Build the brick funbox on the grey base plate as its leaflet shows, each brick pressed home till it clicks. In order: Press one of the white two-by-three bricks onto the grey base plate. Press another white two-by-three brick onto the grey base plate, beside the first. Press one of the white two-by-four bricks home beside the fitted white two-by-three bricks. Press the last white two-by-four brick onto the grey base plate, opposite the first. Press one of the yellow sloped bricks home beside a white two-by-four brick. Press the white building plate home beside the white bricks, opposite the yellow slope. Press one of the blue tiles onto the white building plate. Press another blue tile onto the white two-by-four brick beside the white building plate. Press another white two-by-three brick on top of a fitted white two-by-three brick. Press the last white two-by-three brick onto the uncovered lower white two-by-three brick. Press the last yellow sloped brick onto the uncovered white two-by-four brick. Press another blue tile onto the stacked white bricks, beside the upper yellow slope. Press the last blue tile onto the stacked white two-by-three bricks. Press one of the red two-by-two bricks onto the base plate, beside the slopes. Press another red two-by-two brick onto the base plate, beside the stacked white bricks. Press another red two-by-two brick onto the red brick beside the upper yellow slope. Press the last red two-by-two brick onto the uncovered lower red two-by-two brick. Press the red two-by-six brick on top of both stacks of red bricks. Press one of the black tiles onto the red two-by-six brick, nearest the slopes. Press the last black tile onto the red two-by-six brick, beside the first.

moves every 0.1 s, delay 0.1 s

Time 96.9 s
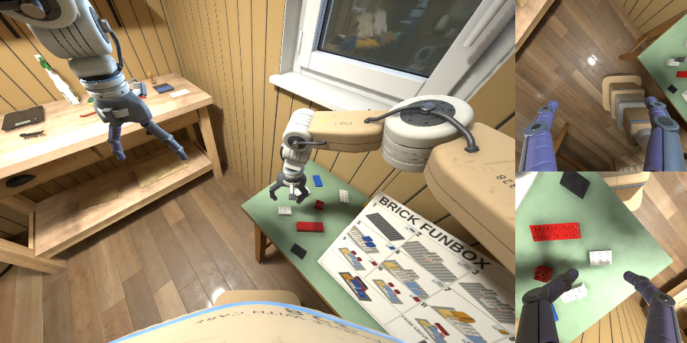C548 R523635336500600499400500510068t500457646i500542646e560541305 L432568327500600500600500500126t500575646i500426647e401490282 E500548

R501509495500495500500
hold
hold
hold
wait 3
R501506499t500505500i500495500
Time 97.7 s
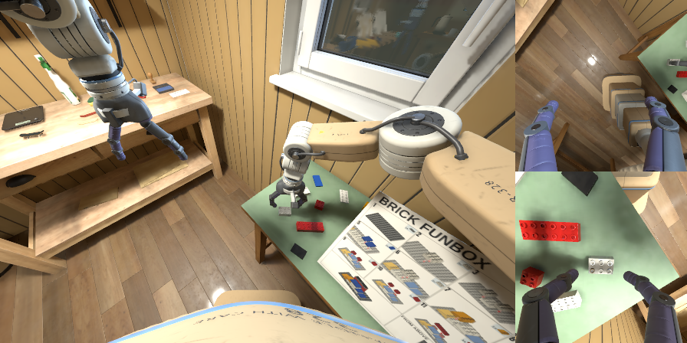C548 R523639335500600500400500504068t500457646i500542646e559542305 L432568327500600500600500500126t500575646i500426647e401490282 E500548

R501513499
R501515499t500505500i500495500
R501514499t500505500i500495500
R501511498t500505500i500495500
R501506499t500505500i500495500
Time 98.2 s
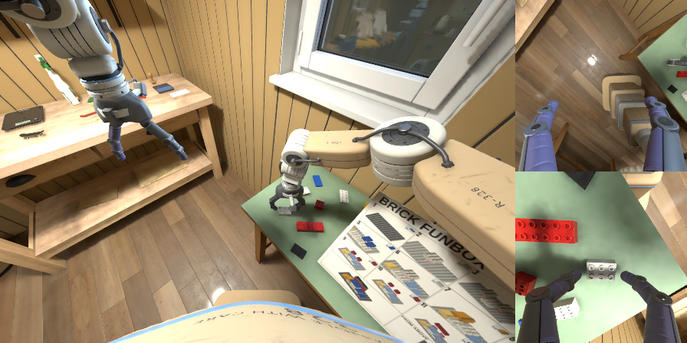C548 R523646335500600500400500504056t500464646i500536646e557548304 L432568327500600500600500500126t500575646i500426647e401490282 E500548

R501502499t500505500i500495500
Rt500505500i500495500
Rt500505500i500495500
Rt500501500i500499500
Rt500509498i500486497
R501494498t500519494i500472491
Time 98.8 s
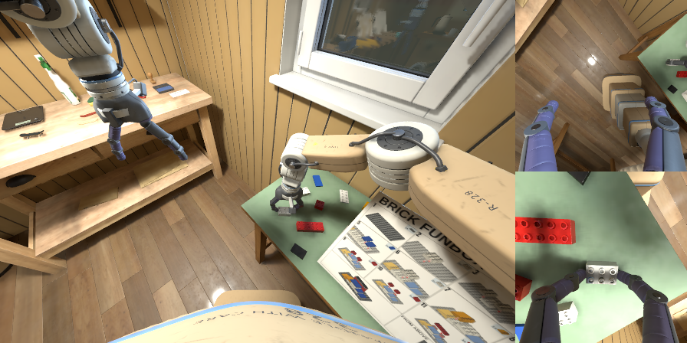C548 R523648336500600500400500504045t500470646i500531647e557549304 L432568327500600500600500500126t500575646i500426647e401490282 E500548

R501489498t500526490i500463485
R501483499
R502478498t500526491i500463485
R509471498
R519466499e521475502
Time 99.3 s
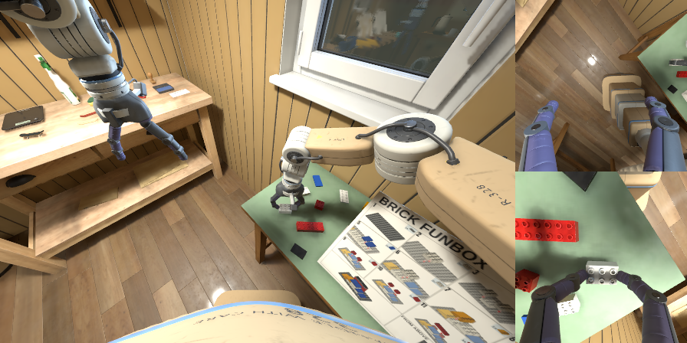C548 R523640335500600500400500504041t500472645i500530646e561542305 L432568327500600500600500500126t500575646i500426647e401490282 E500548

R531460499500501500500e532470500
R541456499e540467498
R545456499
R548457500
R549458500e535469486
